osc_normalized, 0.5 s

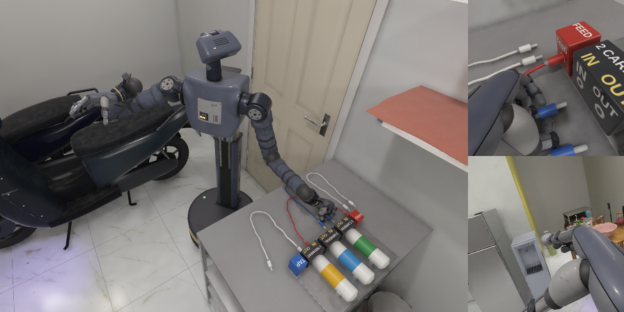R 494 -316 499, 88 17 -43, 34 -87 35, 96, tips 15 -12 123, 21 106 124, 4 106 125, -13 107 122, -28 104 102. L 233 657 -4, 26 36 -90, 81 -58 0, 9, tips 18 -30 106, 18 -65 108, 6 -43 74, -10 -40 66, -22 -39 59. Camera 1071 480 1058, -69 -26 -67, -36 93 1

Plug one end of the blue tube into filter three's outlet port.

[0.000, 0.000, 0.000, 0.000, 0.000, 0.000, -1.00, 0.000, 0.000, 0.000, 0.000, 0.000, 0.000, 0.000, 0.000, 0.000, 0.000, 0.000, 0.000, 0.000, 0.000, 0.000, 0.001, 0.000, 0.000, 0.000, 0.000, 0.000, 0.93, 0.004, -0.017, 0.003, 0.003, 0.030, -0.002, 0.000, 0.000, 0.000, 0.000, 0.000, 0.000, 0.000, 0.000, 0.000]
